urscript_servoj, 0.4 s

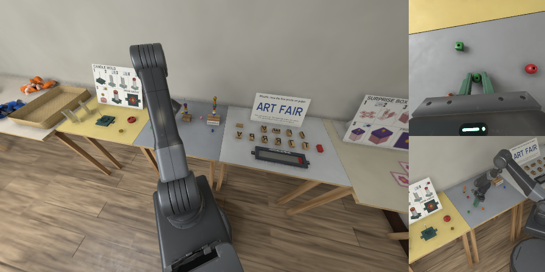R joints 4 59 78 47 35 86, 642 6 18, 31 39 -87, 79 -61 1, 22. Torso joints 497. Base. Camera -96 -27 733, 59 -22 -77, -35 -94 0
servoj([0.0725, 1.0281, 1.3623, 0.8227, 0.6035, 1.4929])
rq_move(204)
set_torso([0.497])
set_base([0.000, 0.000, 0.0000])

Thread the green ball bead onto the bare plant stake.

servoj([0.0863, 0.9326, 1.3828, 0.7503, 0.6633, 1.5708])
rq_move(255)
set_base([0.000, 0.000, 0.0001])
